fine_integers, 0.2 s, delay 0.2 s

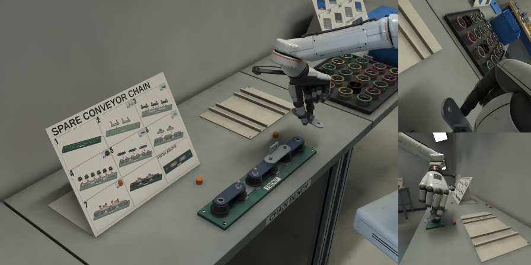R 480 124 101, -23 -13 -96, 48 -88 0, 16, tips 22 41 176, 23 92 177, 9 64 89, -15 61 79, -31 60 72. Base. Camera -556 1233 968, 70 -47 -54, -54 -84 3
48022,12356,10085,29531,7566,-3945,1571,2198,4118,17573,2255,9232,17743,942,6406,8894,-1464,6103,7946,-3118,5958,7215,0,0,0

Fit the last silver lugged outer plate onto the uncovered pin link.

41045,15220,8611,30707,2982,-4385,67,2371,6190,17006,2526,7128,17115,945,6409,8885,-1500,6153,7910,-3050,5949,7212,-1,-3,0
